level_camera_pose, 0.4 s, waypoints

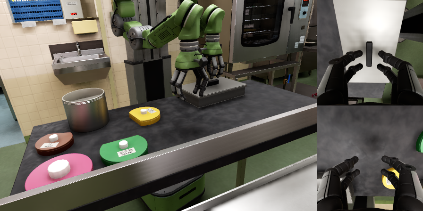R 91 252 685, 0 100 0, -90 0 -43, 54, tips 19 -35 147, 18 35 146, -18 35 147, -18 -35 147. L 230 263 956, -1 100 0, -42 0 91, 36, tips 19 26 147, 18 -26 147, -18 -26 146, -18 26 147. Base. Camera 376, -3 39 92, 100 7 0
R523563421500600500410500457054t500500500i500500500m500500500r500500500 L557566489499600500458500591036t500500500i500500500m500500500r500500500 B500500500

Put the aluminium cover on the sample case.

Rm500501500 L557553489499600500458500591059t500512500i500488500m500488500r500511500
